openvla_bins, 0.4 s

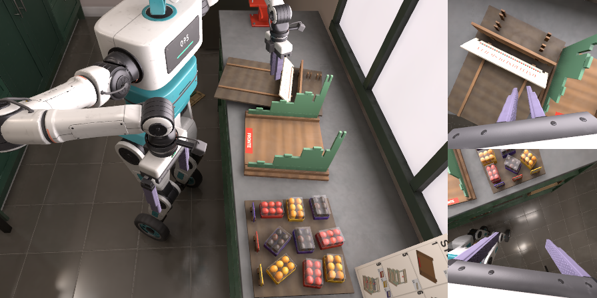R -137 95 833, -4 61 79, -43 71 -56, 128. L 212 -308 1332, 5 64 77, 39 70 -60, 24. Base. Camera 1816, 4 -61 -79

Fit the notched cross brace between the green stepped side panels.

128 128 128 128 128 128 255 122 151 153 119 181 210 48 128 128 128
